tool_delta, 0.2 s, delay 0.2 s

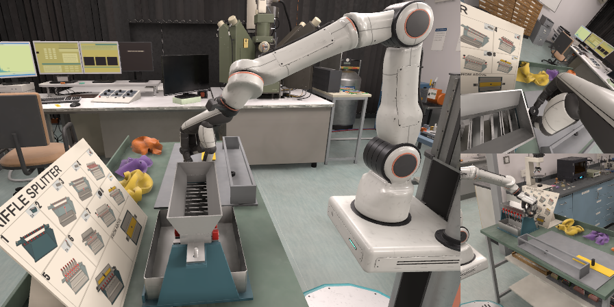R -93 337 793, -5 100 -6, -81 0 59, 7, tips 18 48 176, 22 89 177, 10 64 89, -14 61 79, -31 59 72. Base. Camera 509, 0 35 94, 100 -1 0

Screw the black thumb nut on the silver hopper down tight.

R500500500500500501493t501501500i501499500m500499500r500500500l501500501
